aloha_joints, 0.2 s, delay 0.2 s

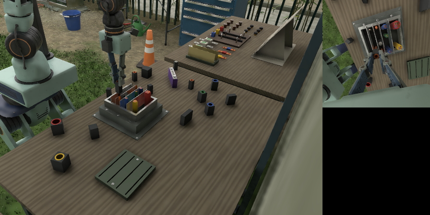R joints -38 5 -23 119 3 56 -73, 393 108 171, 1 1 -100, 100 -6 1, 19. Torso joints 336. Base. Camera 936 -522 660, -39 70 -60, 86 52 5
[-0.661, 0.094, -0.397, 2.073, 0.051, 0.973, -1.275, 0.14, 0.336, 0.000, 0.000, 0.000]

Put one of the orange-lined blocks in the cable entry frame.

[-0.656, 0.109, -0.395, 2.090, 0.059, 0.942, -1.284, 0.00, 0.336, 0.000, 0.000, 0.000]
